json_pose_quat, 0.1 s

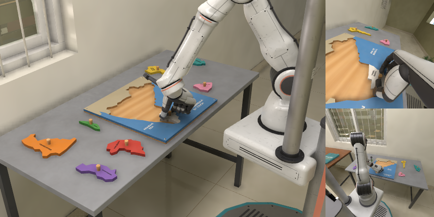R 508 122 20, 34 3 -94, 13 -99 2, 14, tips 24 41 154, 25 90 157, 9 63 96, -14 59 84, -31 57 76. Base. Camera -514 1162 870, 62 -61 -49, -70 -71 -1
{"arm": {"position": [0.508, 0.122, 0.020], "rotation": [0.003, -0.982, -0.068, -0.174], "gripper": 0.014, "thumb": [0.024, 0.041, 0.154], "index": [0.025, 0.090, 0.157], "middle": [0.009, 0.063, 0.096], "ring": [-0.014, 0.059, 0.084], "little": [-0.031, 0.057, 0.076]}, "base": [0.000, 0.000, 0.000]}

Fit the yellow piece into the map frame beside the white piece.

{"arm": {"thumb": [0.024, 0.041, 0.155], "index": [0.024, 0.091, 0.156], "middle": [0.009, 0.062, 0.103], "ring": [-0.014, 0.057, 0.091], "little": [-0.030, 0.056, 0.080]}}
